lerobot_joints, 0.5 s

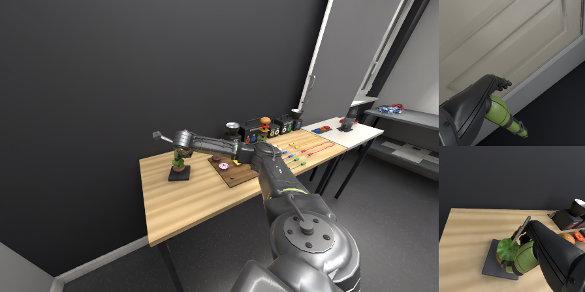R joints 69 58 -65 93 41 -79 96, 601 -384 85, 29 17 -94, 56 -83 2, 34, tips 15 13 124, 15 78 126, 6 45 62, -10 42 56, -22 42 51. L joints 60 30 -9 141 -5 -103 109, 454 289 475, 96 -25 12, -23 -96 -16, 96, tips 15 12 123, 21 -106 124, 4 -106 125, -13 -107 122, -28 -104 102. Torso joints 378. Base. Head -50 31. Camera 80 -70 520, 55 -66 -52, -77 -64 0
{"right_j1.pos": 69.1, "right_j2.pos": 57.7, "right_j3.pos": -65.0, "right_j4.pos": 93.3, "right_j5.pos": 40.8, "right_j6.pos": -79.3, "right_j7.pos": 96.0, "right_grip.pos": 35, "right_thumb_x.pos": 15.3, "right_thumb_y.pos": 12.5, "right_thumb_z.pos": 124.3, "right_index_x.pos": 15.3, "right_index_y.pos": 77.9, "right_index_z.pos": 125.6, "right_middle_x.pos": 6.5, "right_middle_y.pos": 45.3, "right_middle_z.pos": 62.4, "right_ring_x.pos": -10.0, "right_ring_y.pos": 42.2, "right_ring_z.pos": 56.2, "right_little_x.pos": -21.8, "right_little_y.pos": 41.5, "right_little_z.pos": 50.9, "left_j1.pos": 60.0, "left_j2.pos": 30.4, "left_j3.pos": -9.4, "left_j4.pos": 140.6, "left_j5.pos": -4.6, "left_j6.pos": -102.5, "left_j7.pos": 108.7, "left_grip.pos": 100, "left_thumb_x.pos": 15.0, "left_thumb_y.pos": 12.0, "left_thumb_z.pos": 123.1, "left_index_x.pos": 21.1, "left_index_y.pos": -105.7, "left_index_z.pos": 124.2, "left_middle_x.pos": 3.9, "left_middle_y.pos": -106.2, "left_middle_z.pos": 125.3, "left_ring_x.pos": -12.6, "left_ring_y.pos": -106.9, "left_ring_z.pos": 121.5, "left_little_x.pos": -28.2, "left_little_y.pos": -104.4, "left_little_z.pos": 102.2, "t1.pos": 378.0, "forward.pos": 0.0, "left.pos": 0.0, "turn_left.pos": 0.0, "pan.pos": -50.3, "tilt.pos": 31.1}

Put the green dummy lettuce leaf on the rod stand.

{"right_j1.pos": 68.7, "right_j2.pos": 57.6, "right_j3.pos": -65.1, "right_j4.pos": 93.1, "right_j5.pos": 40.5, "right_j6.pos": -78.8, "right_j7.pos": 96.2, "right_grip.pos": 13, "right_thumb_x.pos": 16.2, "right_thumb_y.pos": 25.5, "right_thumb_z.pos": 122.9, "right_index_x.pos": 16.5, "right_index_y.pos": 64.0, "right_index_z.pos": 123.4, "right_middle_x.pos": 6.5, "right_middle_y.pos": 45.3, "right_middle_z.pos": 62.3, "right_ring_x.pos": -10.1, "right_ring_y.pos": 42.4, "right_ring_z.pos": 56.0, "right_little_x.pos": -21.3, "right_little_y.pos": 41.0, "right_little_z.pos": 51.6, "left_j1.pos": 60.0, "left_j2.pos": 30.3, "left_j3.pos": -9.4, "left_j4.pos": 140.6, "left_j5.pos": -4.6, "left_j6.pos": -102.5, "left_j7.pos": 108.7, "left_grip.pos": 100, "left_thumb_x.pos": 15.0, "left_thumb_y.pos": 11.9, "left_thumb_z.pos": 123.1, "left_index_x.pos": 21.1, "left_index_y.pos": -105.6, "left_index_z.pos": 124.2, "left_middle_x.pos": 4.0, "left_middle_y.pos": -106.2, "left_middle_z.pos": 125.3, "left_ring_x.pos": -12.6, "left_ring_y.pos": -106.9, "left_ring_z.pos": 121.5, "left_little_x.pos": -28.2, "left_little_y.pos": -104.4, "left_little_z.pos": 102.2, "t1.pos": 378.0, "forward.pos": -0.1, "left.pos": -0.1, "turn_left.pos": 0.0, "pan.pos": -50.1, "tilt.pos": 31.2}
